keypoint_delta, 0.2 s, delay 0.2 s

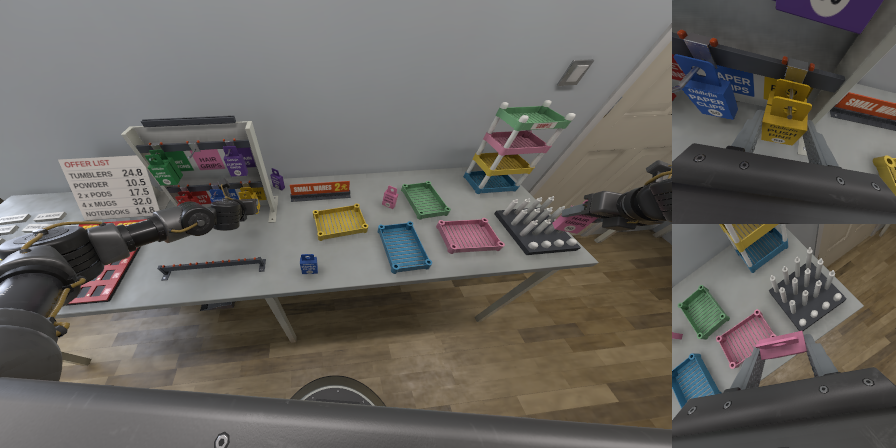R 633 422 394, 18 82 55, 95 1 -32, 53. L -329 575 603, -9 55 83, 99 1 11, 53. Base. Camera 691, 0 76 65, 100 0 0

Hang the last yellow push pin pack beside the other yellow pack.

R500500500505500498496500501 L500502503496499501505499501 B500500500
